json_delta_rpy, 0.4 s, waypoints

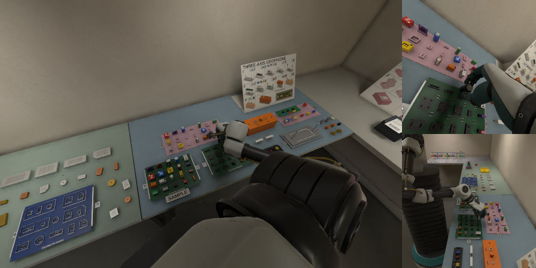R 344 -452 83, 2 -2 -100, 87 -49 3, 18, tips 15 31 125, 24 65 125, 6 64 125, -10 42 56, -22 41 51. Base. Head -41 52. Camera 46 -55 737, 47 -41 -78, -66 -75 0

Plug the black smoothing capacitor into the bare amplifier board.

{"arm": {"position": {"x": -14.8, "y": -14.6, "z": -22.6}, "rotation": {"roll": 0.4, "pitch": -0.3, "yaw": 9.9}, "grip": 0.03, "thumb": {"thumb_x": 0.2, "thumb_y": 11.6, "thumb_z": -4.0}, "index": {"index_x": -0.7, "index_y": -5.0, "index_z": -1.4}, "middle": {"middle_x": -0.1, "middle_y": -6.1, "middle_z": -2.1}, "ring": {"ring_x": -0.2, "ring_y": 0.2, "ring_z": -0.2}, "little": {"little_x": 0.4, "little_y": -0.2, "little_z": 0.2}}, "base": {"forward": 0.1, "left": 0.2, "turn_left": 0.0}}
